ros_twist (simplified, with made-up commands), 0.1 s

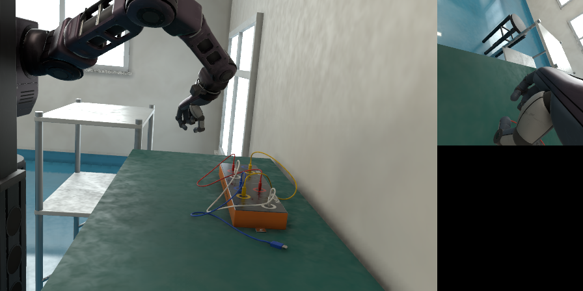R 163 -459 201, 12 -11 -99, 68 74 0, 15, tips 14 20 90, 14 59 91, 6 36 62, -9 34 55, -18 33 50. Base. Camera -858 -510 376, 98 -2 -20, -1 -100 9

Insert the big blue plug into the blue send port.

twist: {linear: {x: -0.060, y: -0.003, z: -0.001}, angular: {x: 0.11, y: 0.09, z: 0.72}}
gripper: {position: 0.015}
thumb: {thumb_x: 0.000, thumb_y: 0.000, thumb_z: 0.000}
index: {index_x: 0.000, index_y: 0.000, index_z: 0.000}
middle: {middle_x: 0.000, middle_y: 0.000, middle_z: 0.000}
ring: {ring_x: 0.000, ring_y: 0.000, ring_z: 0.000}
little: {little_x: 0.000, little_y: 0.000, little_z: 0.000}
cmd_vel: {linear: {x: 0.000, y: 0.000}, angular: {z: 0.00}}
